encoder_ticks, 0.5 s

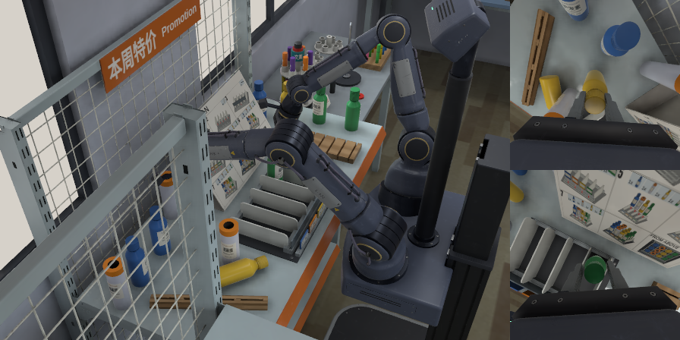R joints -8 24 9 107 -29 38 3, 488 -107 162, 29 17 -94, 51 -86 0, 45. L joints -8 41 -13 69 -12 71 45, 576 252 161, -1 0 -100, 69 -73 -1, 33. Torso joints 541. Base. Camera -113 1234 1278, 35 -69 -64, -90 -43 -2
1960,2323,2154,3265,1723,2486,2080,45,1959,2517,1896,2832,1912,2852,2561,33,541,0,0,2048

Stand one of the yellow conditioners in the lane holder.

2037,2195,2167,3199,1814,2732,1912,45,1856,2455,1909,2795,1901,2978,2603,0,541,0,0,2048
